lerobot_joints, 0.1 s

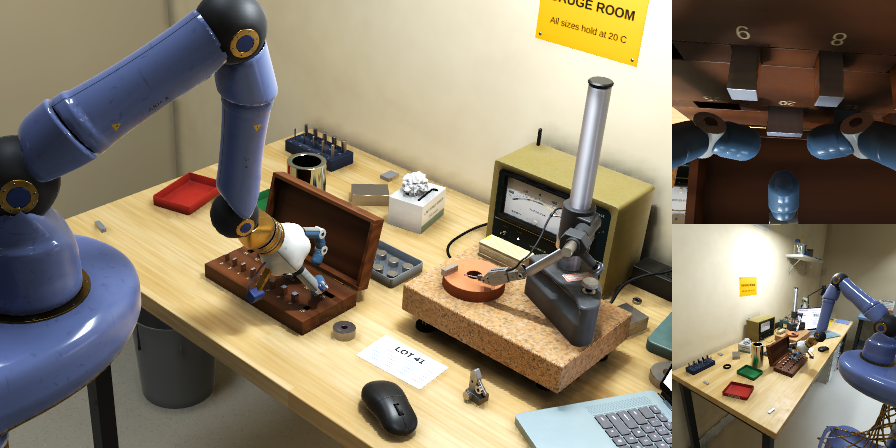R joints 25 53 15 129 -3 -44 -81, 554 -55 52, 71 0 -71, 31 90 31, 26, tips 0 -24 132, 20 12 134, -13 8 129. Torso joints 572. Base. Camera -467 -1067 942, 64 60 -48, 70 -71 3
{"j1.pos": 24.8, "j2.pos": 53.1, "j3.pos": 15.2, "j4.pos": 128.8, "j5.pos": -3.2, "j6.pos": -44.0, "j7.pos": -81.1, "grip.pos": 18, "thumb_x.pos": 0.0, "thumb_y.pos": -23.7, "thumb_z.pos": 132.3, "index_x.pos": 20.2, "index_y.pos": 11.8, "index_z.pos": 133.7, "middle_x.pos": -13.4, "middle_y.pos": 7.6, "middle_z.pos": 129.0, "t1.pos": 572.1, "forward.pos": 0.0, "left.pos": 0.0, "turn_left.pos": 0.0}

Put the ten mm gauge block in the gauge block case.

{"j1.pos": 24.7, "j2.pos": 53.1, "j3.pos": 15.2, "j4.pos": 128.8, "j5.pos": -3.2, "j6.pos": -44.0, "j7.pos": -81.1, "grip.pos": 19, "thumb_x.pos": 0.0, "thumb_y.pos": -24.5, "thumb_z.pos": 132.3, "index_x.pos": 21.1, "index_y.pos": 12.2, "index_z.pos": 133.7, "middle_x.pos": -14.3, "middle_y.pos": 7.9, "middle_z.pos": 129.0, "t1.pos": 572.1, "forward.pos": 0.0, "left.pos": 0.1, "turn_left.pos": 0.0}
